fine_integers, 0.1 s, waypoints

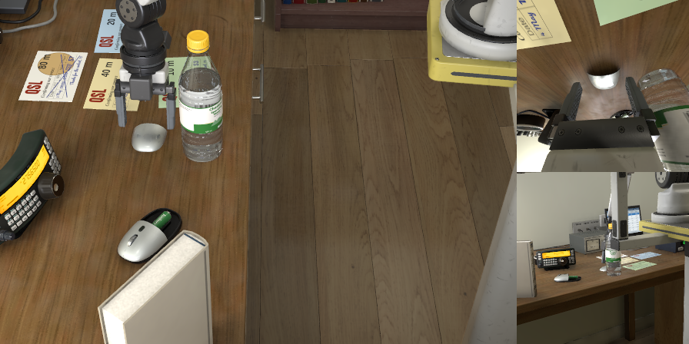R 596 -34 31, -1 20 -98, -100 -6 0, 66. Camera 299 978 907, 8 -72 -69, -99 -13 1
59601,-3433,3138,-21774,20510,2249,6575

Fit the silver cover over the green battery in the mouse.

59352,-3061,1538,-21832,20455,2371,5972
